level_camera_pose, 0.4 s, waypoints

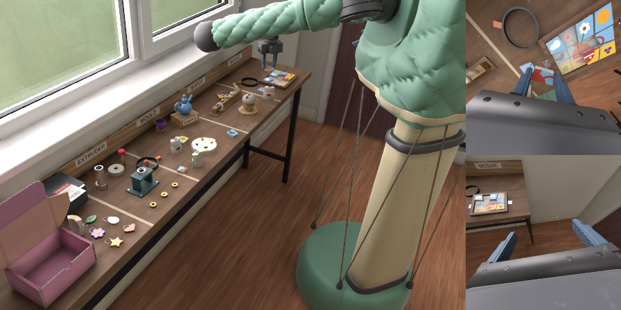R 667 694 2071, -59 59 55, 52 -25 82, 110. L 211 812 1946, 0 100 0, 95 0 30, 44. Base. Camera 927, 2 57 82, 100 -4 0
R667674768441559555552475582110 L553703736500600500595500530044 B500500500

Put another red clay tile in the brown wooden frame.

L565713752500600500577500564039
